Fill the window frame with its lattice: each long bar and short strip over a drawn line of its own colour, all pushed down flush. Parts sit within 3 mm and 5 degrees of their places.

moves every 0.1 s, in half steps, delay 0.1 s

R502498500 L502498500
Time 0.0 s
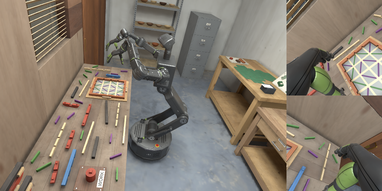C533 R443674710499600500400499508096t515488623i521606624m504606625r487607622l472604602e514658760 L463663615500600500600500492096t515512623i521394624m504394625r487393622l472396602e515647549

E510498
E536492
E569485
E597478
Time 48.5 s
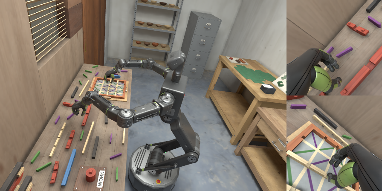C533 R449722632499600501400499497021t515529624i524564626m507565625r490540566l479539560e542679667 L413723500501600500598499479021t515471624i524435626m506435625r490460566l478461560e499674452

L437500397498476502500
L438500401498476500500e480500528
L443502406500476500500e474502535
L452508423500480502500e474506539
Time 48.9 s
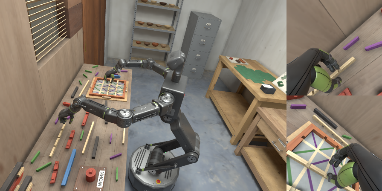C533 R449721632499600501400499497021t515529624i524564626m507565625r490540566l479539560e542679667 L399723478501600500600499497021t515471624i524435626m506435625r490460566l478461560e496674457

L466516443498486502500
L483508471
hold
hold
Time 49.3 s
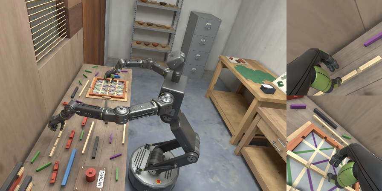C533 R449722632499600501400499497021t515529624i524564626m507565625r490540566l479539560e542679668 L393726467500600500600500506021t515471624i524435626m506435625r490460566l478461560e493676461

hold
hold
hold
L503496504
R503500504 L503494506
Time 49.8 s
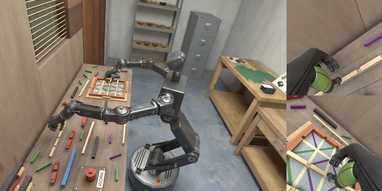C533 R449722632499600501400499497021t515529624i524564626m507565625r490540566l479539560e542679667 L393726467500600500600500506021t515471624i524435626m506435625r490460566l478461560e493676461

L505494505
hold
hold
L504500501
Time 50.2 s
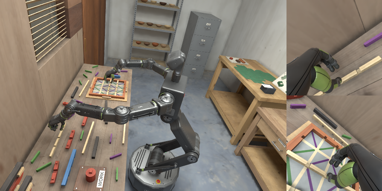C533 R449722633499600501400499497021t515529624i524564626m507565625r490540566l479539560e542679668 L393726468500600500600500506021t515471624i524435626m506435625r490460566l478461560e493676461

L507520503500498500500
L509540503500496500500
L508550501
L504546501
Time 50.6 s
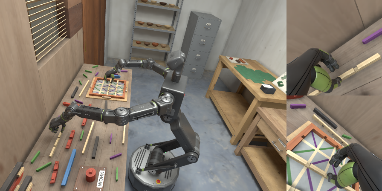C533 R449722633499600501400499497021t515529624i524564626m507565625r490540566l479539560e542679668 L394735468500600500600500507021t515471624i524435626m506435625r490460566l478461560e494679460

L504538501
L504528501t500496500i500506500m500505500
L504514501
L503506504i500506500m500505500
